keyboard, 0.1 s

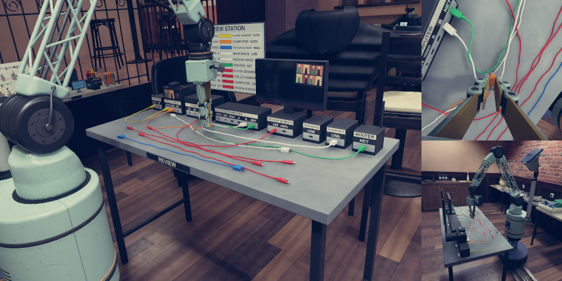R -46 391 1243, 0 100 -1, -35 -1 -94, 13. Base. Camera 466, -3 36 93, 100 8 0

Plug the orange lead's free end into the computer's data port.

> d2 f1 w13 q7 x6
